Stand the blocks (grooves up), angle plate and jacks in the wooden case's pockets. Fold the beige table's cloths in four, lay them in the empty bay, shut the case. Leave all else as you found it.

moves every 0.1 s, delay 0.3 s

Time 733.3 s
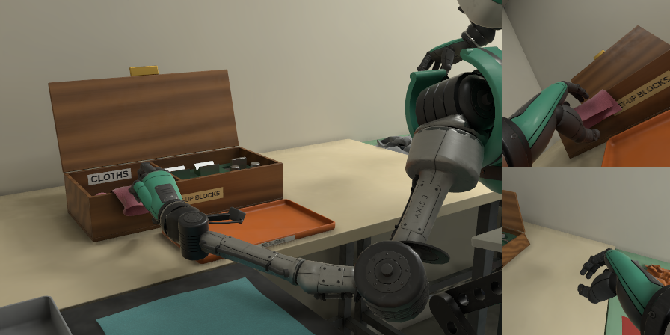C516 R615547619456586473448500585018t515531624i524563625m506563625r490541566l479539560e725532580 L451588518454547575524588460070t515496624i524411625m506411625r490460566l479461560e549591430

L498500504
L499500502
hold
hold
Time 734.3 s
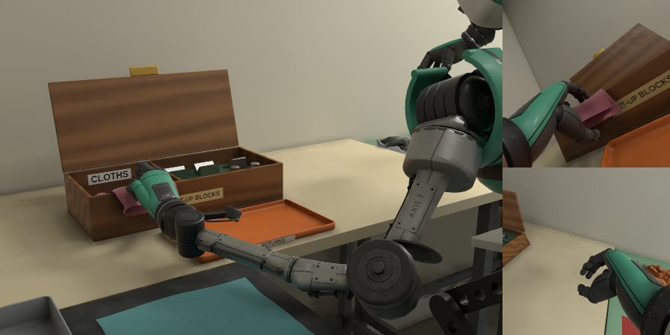C516 R615547619456586473448500585018t515531624i524563625m506563625r490541566l479539560e725532580 L449588521454547575524588460070t515496624i524411625m506411625r490460566l479461560e547591432

L498500504e495494498
L498500502e496495498
L499499501e498498500
L499500501e499500500
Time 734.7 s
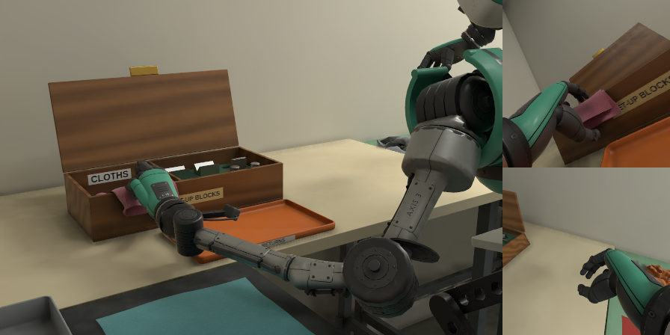C516 R615547619456586473448500585018t515531624i524563625m506563625r490541566l479539560e725532580 L449588522454547575524588460070t515496624i524411625m506411625r490460566l479461560e546591432

Le499500500
L500500500
hold
hold
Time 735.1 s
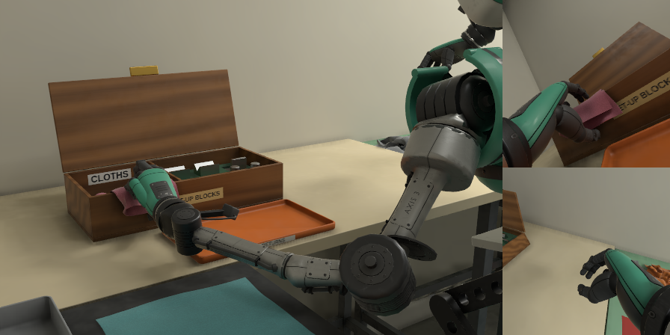C516 R615547619456586473448500585018t515531624i524563625m506563625r490541566l479539560e725531580 L448588523454547575524588460070t515496624i524411625m506411625r490460566l479461560e545590432

hold
L500499500
L500497500
L501496499
L501495498501500501500
L501494498
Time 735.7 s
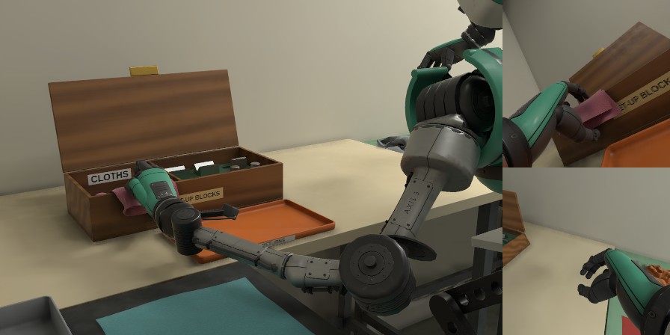C516 R615547619456586473448500585018t515531624i524563625m506563625r490541566l479539560e725531580 L448588523454547575524588460070t515496624i524411625m506411625r490460566l479461560e544589432

L502493498502499501500
L502493498
L502494497502500501500
L502494497
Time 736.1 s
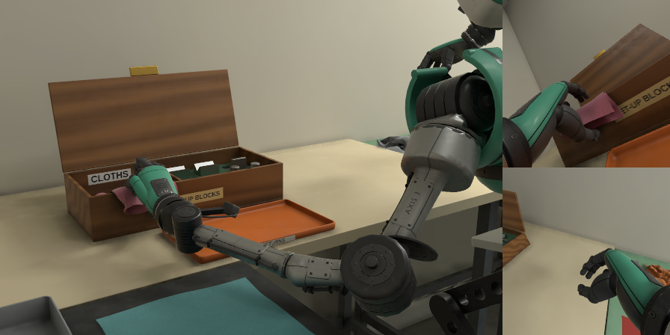C516 R615547619456586473448500585018t515531624i524563625m506563625r490541566l479539560e725531580 L448586522454546576524589461070t515496624i524411625m506411625r490460566l479461560e545589431

L502495496502500501500
L502494496
L502495497502500501500
L502496498
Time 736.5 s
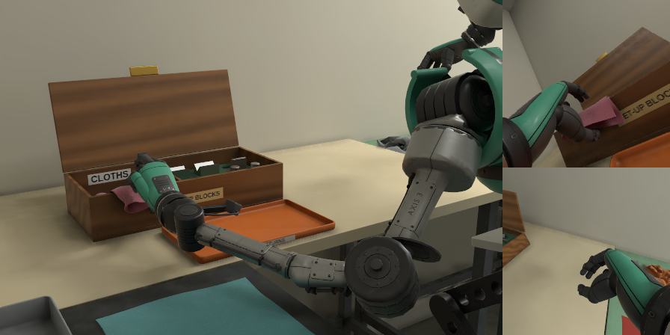C516 R615547619456586473448500585018t515531624i524563625m506563625r490541566l479539560e725531580 L449584521453544577523590463070t515496624i524411625m506411625r490460566l479461560e546590431

L501498499501500501500
L500498499
hold
hold
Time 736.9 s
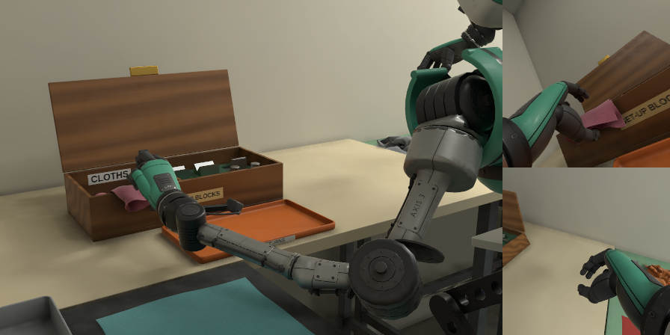C516 R615547619456586473448500585018t515531624i524563625m506563625r490541566l479539560e725531580 L450582520452541578522591465070t515496624i524411625m506411625r490460566l479461560e547591431

hold
L501500499t500498500m500501500l500500499
L501499498t500493500i500503500m500503500r500500498l500500498
L502499497t500496500i500505500m500504500r500500499l500500499
L501499497501500500500t500495500i500503500
L501500498t500499500r500500501l500500501
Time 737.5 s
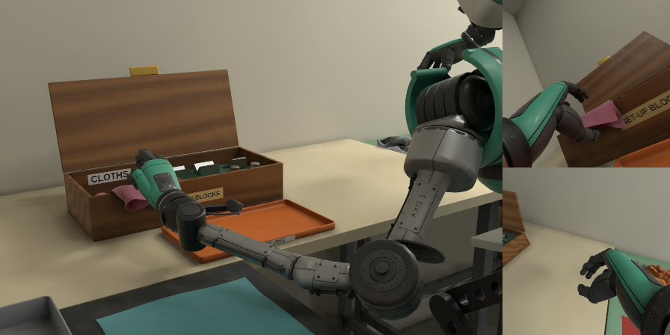C516 R615547619456586473448500585018t515531624i524563625m506563625r490541566l479539560e725531580 L450582520452541578521591465069t515495624i524411625m506411625r490460566l479461560e548591431

L501499498t500496500i500505500m500505500
L502499498500500501500t500496500m500505500
L502500498t500496500m500505500
L502500498501500501500t500496500i500504500m500505500
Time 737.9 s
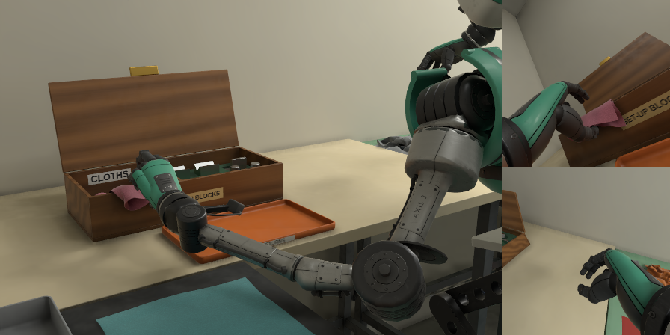C516 R615547619456586473448500585018t515531624i524563625m506563625r490541566l479539560e725531580 L450581519452540578521591466060t515490624i524415625m506415625r490460566l478461559e548591431

Li500502500m500502500
L501499498t500491499i500505499m500504499r500500498l501500498
L501499498t500497500i500504500m500504500r499500500l501500500
L501499498t500496500i500505500m500505500r500500501
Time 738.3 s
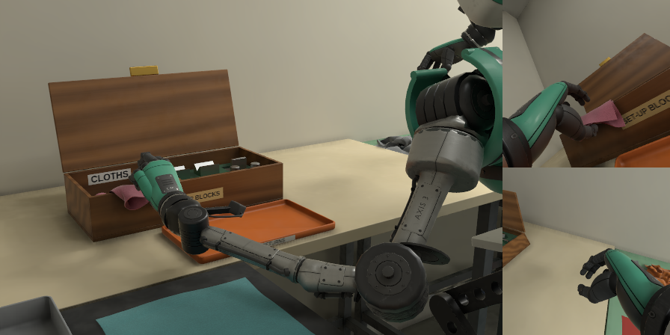C516 R615547619456586473448500585018t515531624i524563625m506563625r490541566l479539560e725531580 L451581518452539578520592466049t515485624i523421625m506422625r490460566l478461560e549592431

L501499499501500500500t500497500i500504500m500504500r500500501l500500501
L501499499i500505500m500505500
Lt500496500i500504500m500505500
L500499498t500497500i500504500m500504500
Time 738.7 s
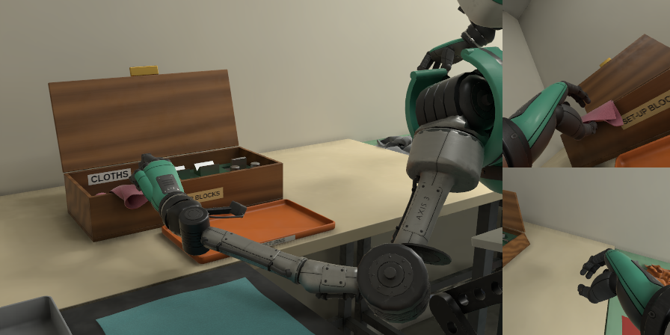C516 R615547619456586473448500585018t515531624i524563625m506563625r490541566l479539560e725531580 L452581517452539578520592467039t515480624i523426625m506426625r490460566l479461559e550592430

Lt500497500i500503500
L501500499t500497500m500502500
L501500500t500499500m500501500
Lt500497500i500502500m500502500
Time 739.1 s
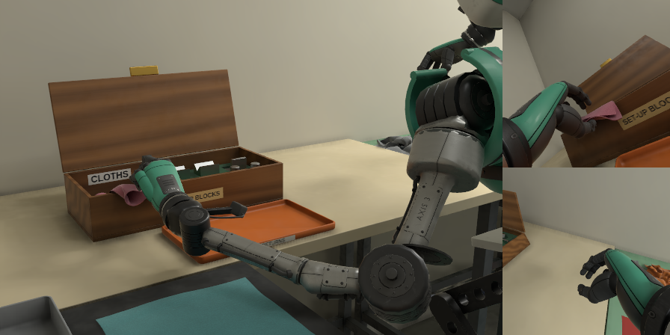C516 R615547619456586473448500585018t515531624i524563625m506563625r490541566l479539560e725531580 L452581517451539579520592467029t515476624i523431625m506432625r490460566l479461560e551592430

Lt500490498i500505499m500505499r500500497l500500498
Lt499500500i501500500m500499500r499500500l501500500
Li500498500r500500501l500500501
Ll500500501
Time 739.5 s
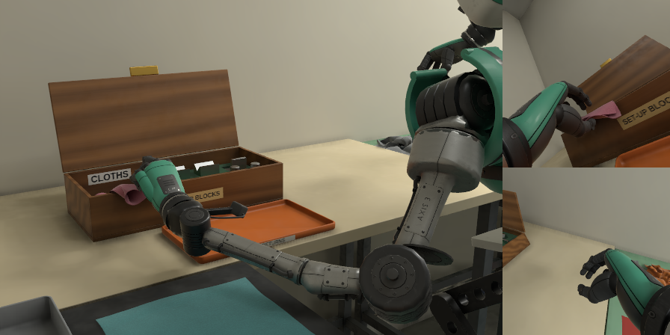C516 R615547619456586473448500585018t515531624i524563625m506563625r490541566l479539560e725531580 L452581517452539579520592467025t516473624i523433625m506434625r490460566l479461560e551593430

Lm500499500
hold
L500500500501500501500
Lt500495500i500504500m500504500
L500501500500500500500
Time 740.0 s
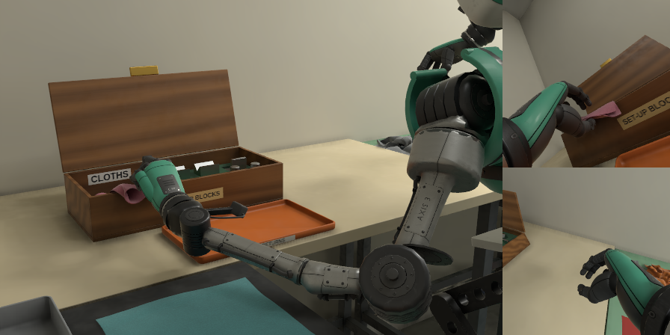C516 R615547619456586473448500585018t515531624i524563625m506563625r490541566l479539560e725531580 L452581517452539579520592467026t515474624i523433625m506432625r490460566l478461560e551592430

L500502501i500504500m500504500
L499502501t500496500i500504500m500505500
L499502501t500496500i500504500
L500501501i500504500m500505500
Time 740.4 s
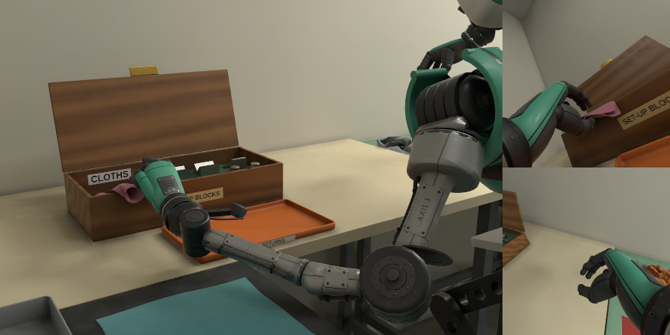C516 R615547619456586473448500585018t515531624i524563625m506563625r490541566l479539560e725531580 L452581517451538579520593468019t515470624i523436625m506436625r490460566l478461560e551593431

Lt500496500i500504500m500505500
L500500500t500496500i500504500m500505500
Lt500496500i500504500m500505500
Lt500496500i500505500m500505500
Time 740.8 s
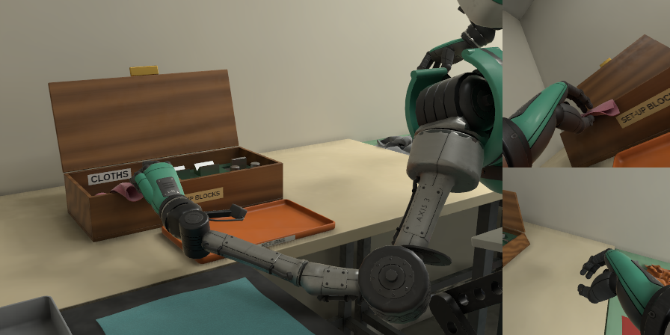C516 R615547619456586473448500585018t515531624i524563625m506563625r490541566l479539560e725531580 L452582517451538579520592468010t515466624i524440625m506441625r490460566l478461560e551593431

Lt500496500i500505500m500505500
Lt500495500i500505500m500506500
Lt500493499i500506499m500507499
Lt500497499i500507499
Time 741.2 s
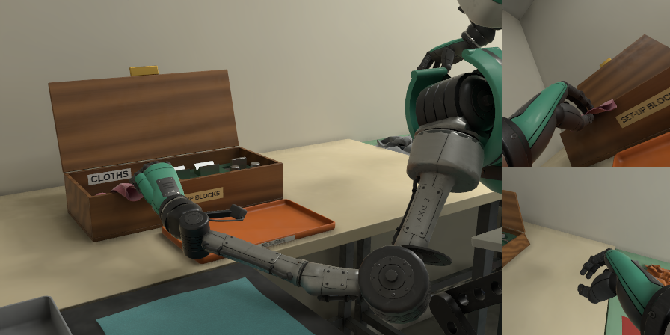C516 R615547619456586473448500585018t515531624i524563625m506563625r490541566l479539560e725531580 L451582517451538579520592468002t515463625i524445626m506446626r490460566l478461560e551593432

Lt500490497i499505498m499505497r500500499
Lt501482494i497507497m499508495r500500497l500500498
Lt502475491i496509496m498511493l501500497
Lt502475491i496511496r500500497
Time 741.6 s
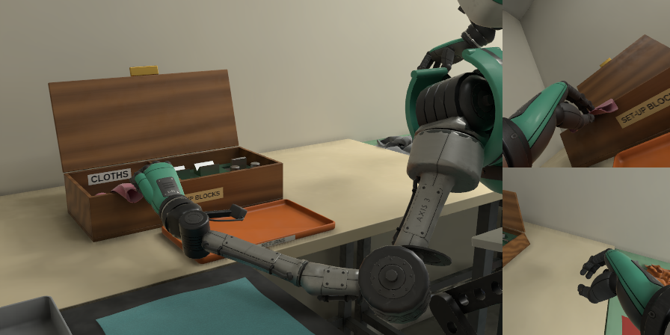C516 R615547619456586473448500585018t515531624i524563625m506563625r490541566l479539560e725531580 L452582517451538579520593468001t515465626i525448626m507449627r490460566l478461560e551593432

Lr500500497l501499497
Lm500512494r500500497
Lr500500497l500500498
Li498512495r500500497l500500498
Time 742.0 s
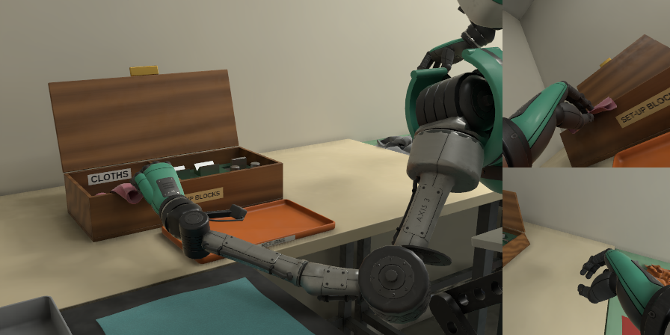C516 R615547619456586473448500585018t515531624i524563625m506563625r490541566l479539560e725531580 L452582517451538579520592468000t514462625i523447626m505449626r490460563l479461557e551593432

L500499500l500500498
L500497500499500499500r500499497l500499498
L500496501498500499500l500499498
L499495501497500498500
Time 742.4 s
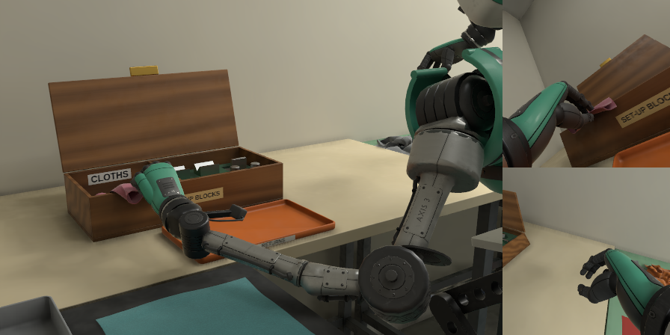C516 R615547619456586473448500585018t515531624i524563625m506563625r490541566l479539560e725531580 L451582517451538579520592468000t515462626i524447626m506448627r490460559l479460554e551593432

L499495501496500498500r499499499l500499499
L499493501496500498500l500499499
L499493501496500498500r500499499
L499493501496500497500r500498499
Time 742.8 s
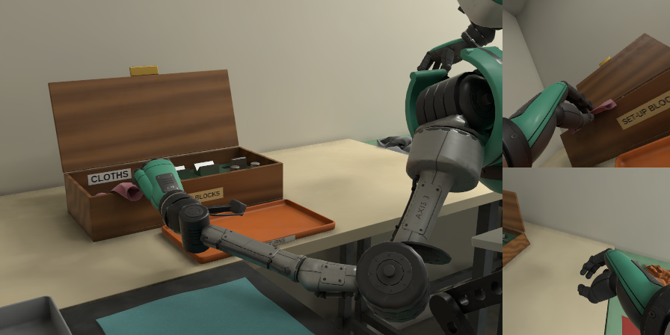C516 R615547619456586473448500585018t515531624i524563625m506563625r490541566l479539560e725531580 L451581518452541578522591465000t515462626i525448626m506448627r490459557l478459552e550591430

L499494501496500497500
L498494501496500498500
L499494502496500498500
L499495502496500498500
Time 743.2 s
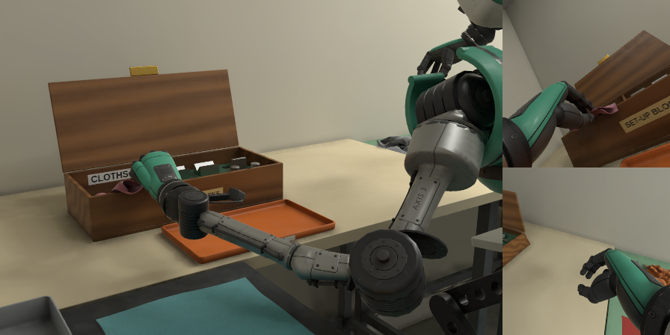C516 R615547619456586473448500585018t515531624i524563625m506563625r490541566l479539560e725531580 L451578518454547575525588460000t515462626i525448626m506448627r490457556l478458551e546585425

L499496502496500498500
L498496502496500498500
L498496503496500497500
L498496503496500497500
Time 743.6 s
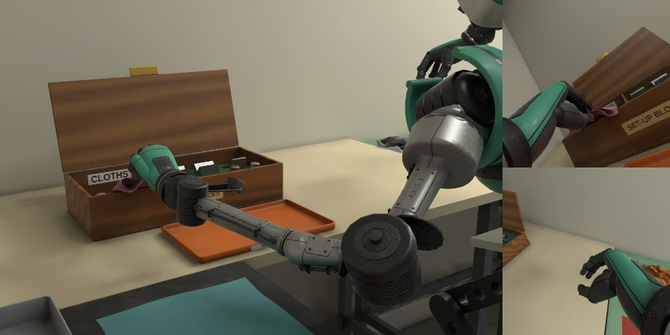C516 R615547619456586473448500585018t515531624i524563625m506563625r490541566l479539560e725531580 L451577519455553572527585455000t515462626i525448626m506448627r490457556l478458551e543579421

L498496502496500498500
L498496502496500498500
L498496502496500498500
L498496503496500498500
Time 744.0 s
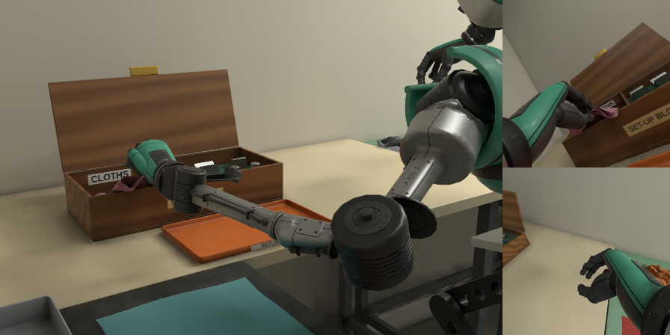C516 R615547619456586473448500585018t515531624i524563625m506563625r490541566l479539560e725531580 L450576520458558569531581450000t515463626i525448626m506448627r490457556l478458551e539571418

L498497503496500498500
L498496502496500498500
L498496502496499497500
L498496502496499497500
